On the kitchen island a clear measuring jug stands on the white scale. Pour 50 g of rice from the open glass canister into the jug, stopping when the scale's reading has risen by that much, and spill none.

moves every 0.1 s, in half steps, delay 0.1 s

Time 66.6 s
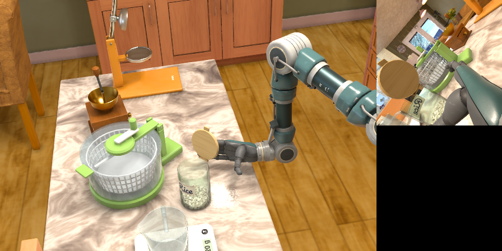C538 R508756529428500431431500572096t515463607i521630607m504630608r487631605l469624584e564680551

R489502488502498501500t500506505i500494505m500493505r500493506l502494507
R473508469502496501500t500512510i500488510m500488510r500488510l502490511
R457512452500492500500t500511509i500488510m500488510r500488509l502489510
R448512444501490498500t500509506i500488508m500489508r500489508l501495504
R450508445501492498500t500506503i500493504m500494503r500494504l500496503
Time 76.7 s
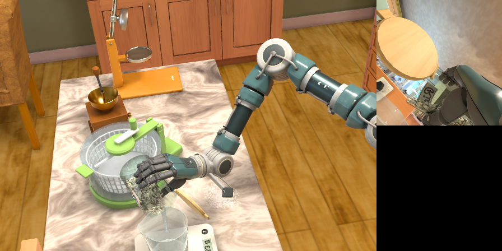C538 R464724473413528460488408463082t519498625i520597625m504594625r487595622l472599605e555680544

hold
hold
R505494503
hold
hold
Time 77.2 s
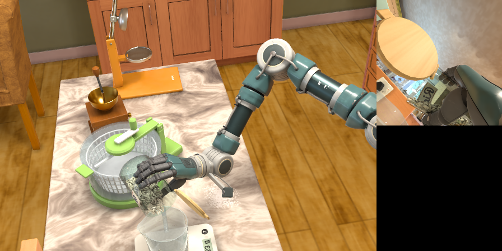C538 R464723473413528460488408463082t519498625i520597625m504594625r487595622l472599605e555680544

hold
R510492492514500509500
R513488487525500516500
R512488489520500513500
R507494497507500504500
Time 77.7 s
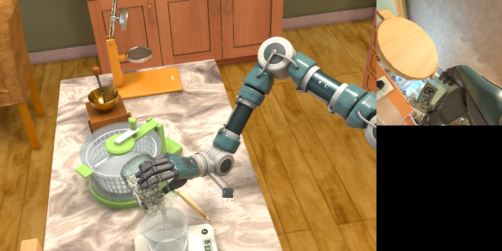C538 R465722471411526462493411455082t519498625i520597625m504594625r487596622l472599605e556679544

R500500507492500495500
R495504511481500488500
R497502508485500490500
hold
hold
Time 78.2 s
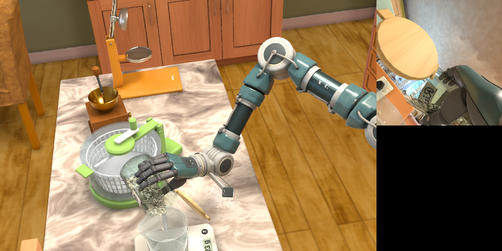C538 R464723472412527461489409460082t519498625i520597625m504594625r487595622l472599605e556679544

hold
R509492494514500509500
R513488487525500516500
R512490489520500513500
R507494497507500504500
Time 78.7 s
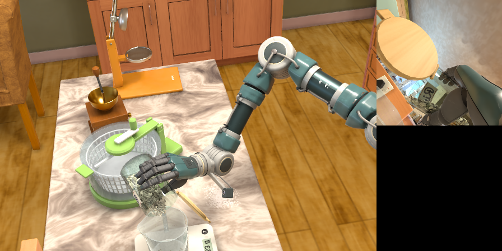C538 R465722471411526463494412453082t519498625i520597625m504594625r487595622l472599605e556678544

R500500507492500495500
R497504512481500488500
R497504508485500490500
hold
hold
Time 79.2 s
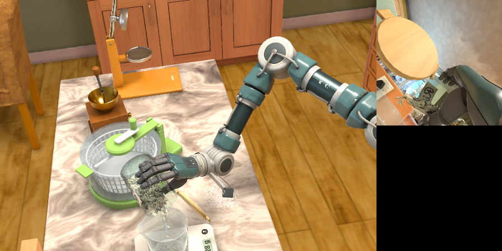C538 R464723472412527461491410458082t519498625i520597625m504594625r487595622l472599605e556679544

hold
R509492494512500507500
R514490490522502514500
R511492493519502512500
R506496499507500504500
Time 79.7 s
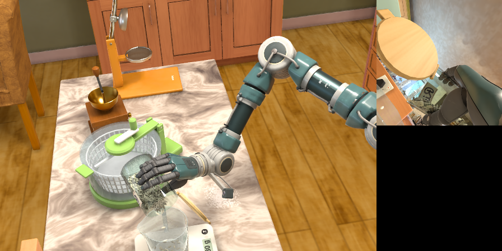C538 R465722471410526464494413452082t519498625i520597625m504594625r487596622l472599605e556678544

R498500506492500495500
R496504510481500488500
R499502509485500490500
hold
hold
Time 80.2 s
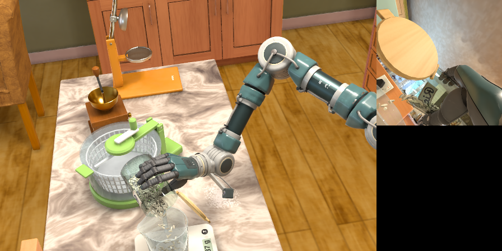C538 R465723472411527463491410457082t519498625i520597625m504594625r487596622l472599605e556679544

hold
hold
R507494493512500507500
R510490488522500514500
R511490490517500511500
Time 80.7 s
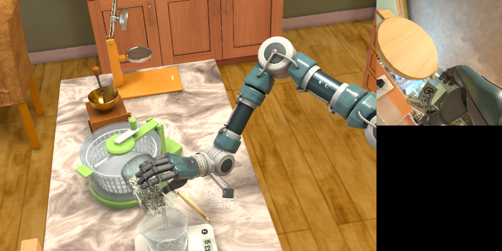C538 R465723472411527463492411455082t519498625i520597625m504594625r487596622l472599605e556679544

R506494499505500503500
R500500507492500495500
R495504511481500488500
R497502508485500490500
hold
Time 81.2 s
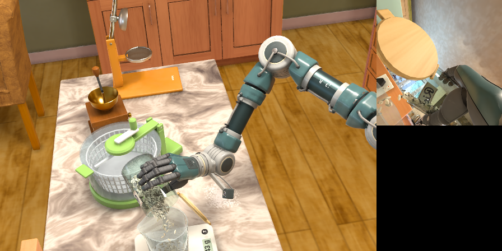C538 R465723472411527463492411454082t519498625i520597625m504594625r487596622l472599605e556678544

hold
hold
hold
R508494495510500506500
R511490490519500512500
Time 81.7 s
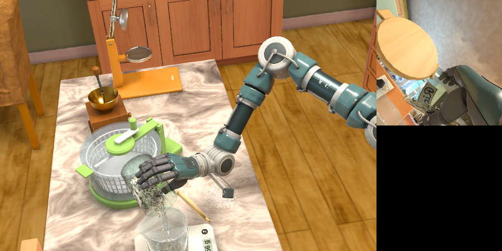C538 R465723472411527463491410457082t519498625i520597625m504594625r487596622l472599605e556679544

hold
hold
R498502506492500495500
R495506511481500488500
R499504509485500490500
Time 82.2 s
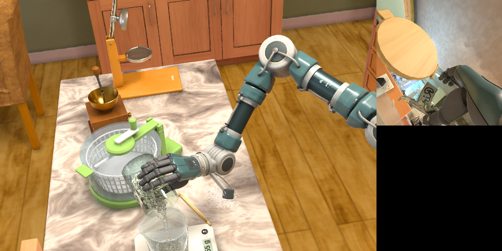C538 R465722471410526464494413451082t519498625i520597625m504594625r487596622l472599605e556678544

hold
hold
hold
R503496499
R503496499502500501500
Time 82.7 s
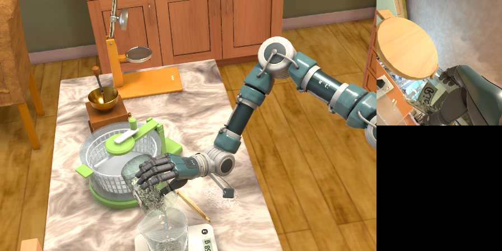C538 R465723472411527463490410457082t519498625i520597625m504594625r487596622l472599605e556679544

R506494494508500505500
R510490492515500510500
R512488489520500513500
R510490492517500511500
R503498502500500500500
